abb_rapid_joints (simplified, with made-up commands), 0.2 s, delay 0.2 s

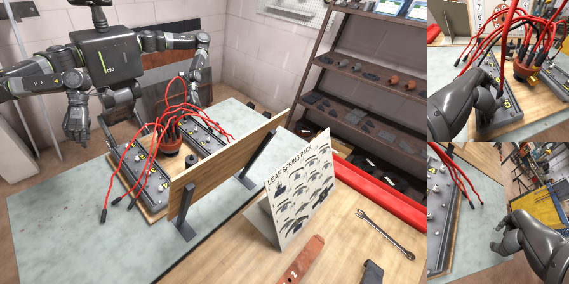R joints 95 57 -87 115 57 -101 80, 467 -308 213, -9 -15 -99, 87 -50 0, 17, tips 15 24 125, 15 70 126, 6 43 74, -10 40 66, -22 39 60. L joints 82 71 -105 121 45 -19 91, 437 167 113, 3 -68 -73, -100 0 -4, 8, tips 16 -31 123, 16 -64 125, 6 -45 63, -10 -43 55, -22 -42 51. Torso joints 325. Base. Camera 1198 -338 764, -53 50 -68, 66 75 5
T_ROB_R: MoveAbsJ [95.1,56.8,-86.6,115.1,56.9,-101.1,79.7], v10, fine, tool0;
T_ROB_R: g_MoveTo 17.4;
T_ROB_R: Set_thumb [15.0,24.1,124.6];
T_ROB_R: Set_index [15.5,69.9,125.8];
T_ROB_R: Set_middle [6.3,43.1,74.1];
T_ROB_R: Set_ring [-10.0,40.0,65.9];
T_ROB_R: Set_little [-21.5,38.7,59.8];
T_ROB_L: MoveAbsJ [82.2,70.9,-104.6,120.9,44.6,-19.1,91.3], v10, fine, tool0;
T_ROB_L: g_MoveTo 8.4;
T_ROB_L: Set_thumb [16.1,-31.0,123.3];
T_ROB_L: Set_index [15.9,-64.2,124.6];
T_ROB_L: Set_middle [6.4,-44.6,62.9];
T_ROB_L: Set_ring [-10.1,-43.2,55.5];
T_ROB_L: Set_little [-21.8,-41.6,50.5];
Set_torso [324.8];
Set_base [0.0,0.0,0.0];

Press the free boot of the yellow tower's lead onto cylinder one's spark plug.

T_ROB_R: MoveAbsJ [95.1,56.9,-86.6,115.1,56.9,-101.1,79.7], v10, fine, tool0;
T_ROB_R: g_MoveTo 17.6;
T_ROB_R: Set_thumb [15.1,24.1,124.6];
T_ROB_R: Set_index [15.3,69.9,125.6];
T_ROB_R: Set_middle [6.2,43.3,74.3];
T_ROB_R: Set_ring [-10.0,40.0,65.5];
T_ROB_R: Set_little [-21.2,38.8,59.0];
T_ROB_L: MoveAbsJ [82.5,71.0,-104.8,121.0,44.9,-19.2,91.0], v10, fine, tool0;
T_ROB_L: g_MoveTo 13.2;
T_ROB_L: Set_thumb [15.6,-27.0,123.8];
T_ROB_L: Set_index [15.4,-65.8,125.1];
T_ROB_L: Set_middle [6.4,-44.1,71.5];
T_ROB_L: Set_ring [-10.0,-39.9,60.8];
T_ROB_L: Set_little [-21.4,-39.9,56.4];
Set_base [0.0,-0.1,0.0];
